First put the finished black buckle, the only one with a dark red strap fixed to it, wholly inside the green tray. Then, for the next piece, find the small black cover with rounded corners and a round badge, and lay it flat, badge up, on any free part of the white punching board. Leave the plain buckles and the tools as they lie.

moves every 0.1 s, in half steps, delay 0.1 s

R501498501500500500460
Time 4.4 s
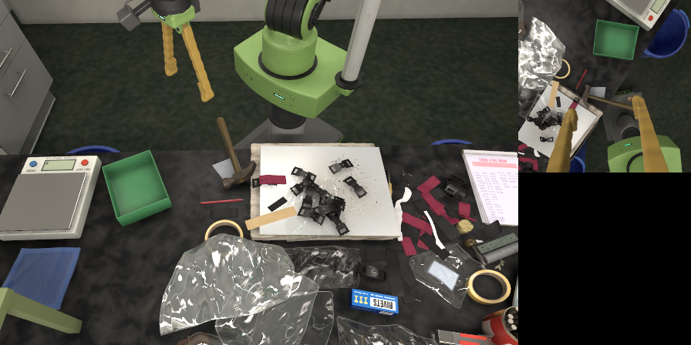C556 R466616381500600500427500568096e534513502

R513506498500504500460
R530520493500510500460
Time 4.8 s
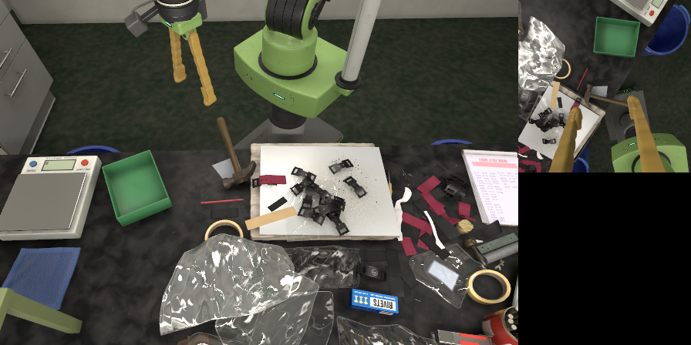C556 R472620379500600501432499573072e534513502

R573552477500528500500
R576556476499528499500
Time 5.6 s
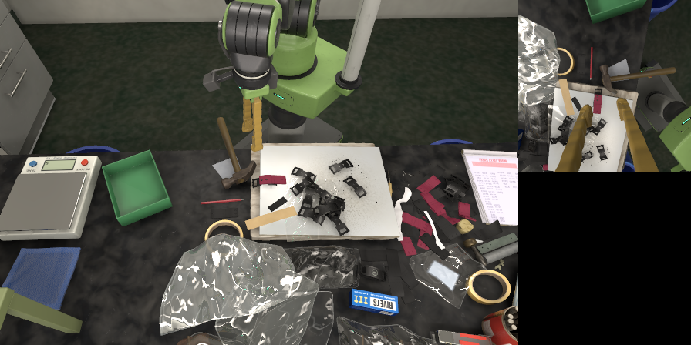C556 R501648369499600500469499595044e528512488

R547582487499528499500
R537582488500528497500
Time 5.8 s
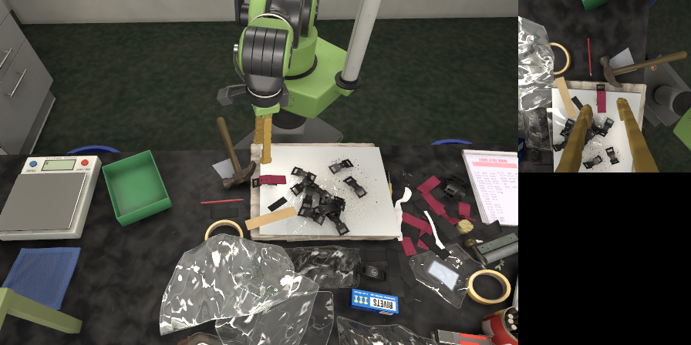C556 R506657367499600500479500598044e527513481

R525572491500524497500
R518556496499518499500
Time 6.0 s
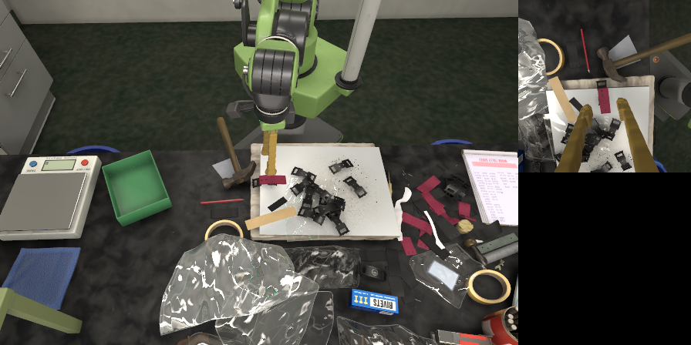C556 R509666366500600500488500599044e526514473

R511536500500512500500
R506514500
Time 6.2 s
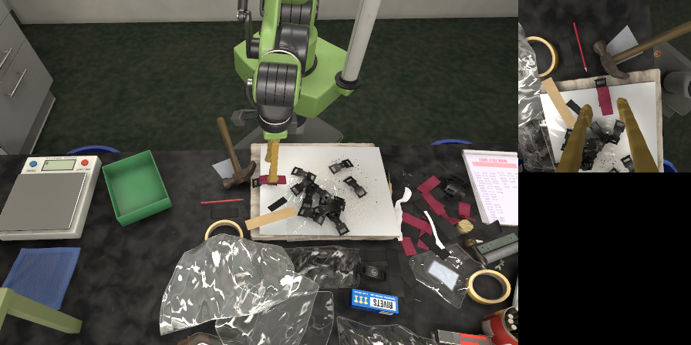C556 R510670366500600500493500600044e525514468

hold
hold
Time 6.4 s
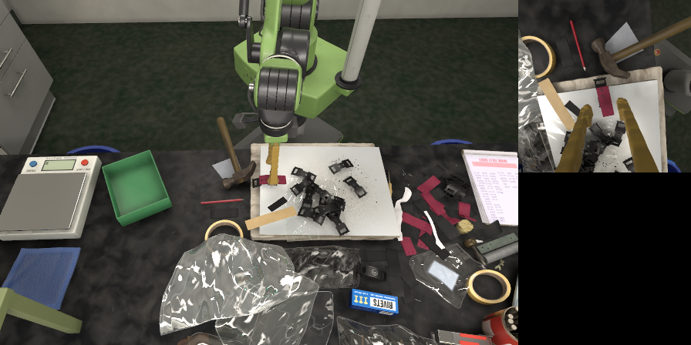C556 R510671366500600500494500600044e525515468

hold
hold
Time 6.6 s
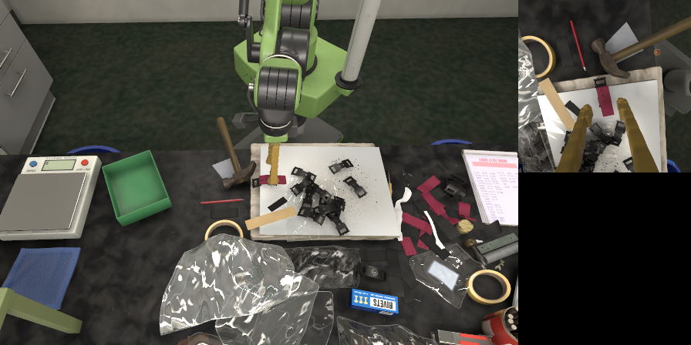C556 R510671366500600500493500600044e525515468

hold
R503496503
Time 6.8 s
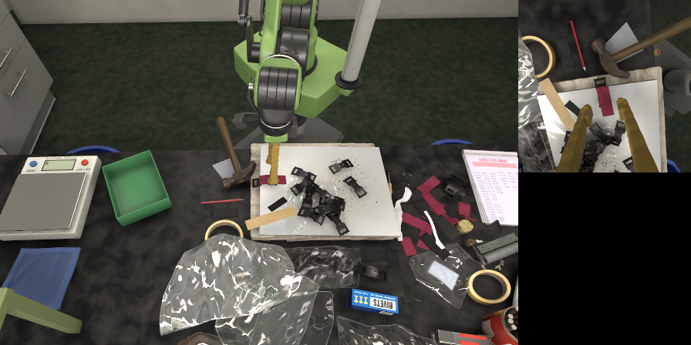C556 R510671366500600500493500600044e525515468

hold
hold
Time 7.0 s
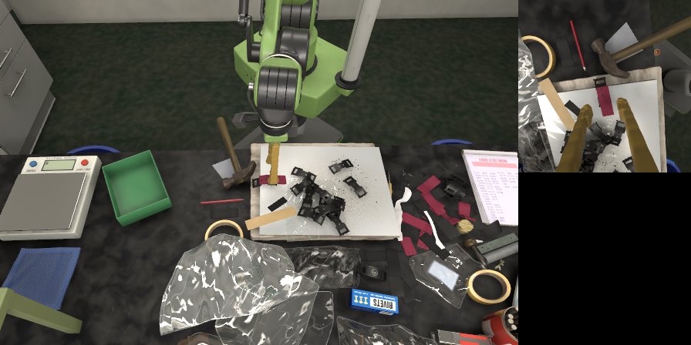C556 R510670366500600500493500600044e525514468

R503498500
hold
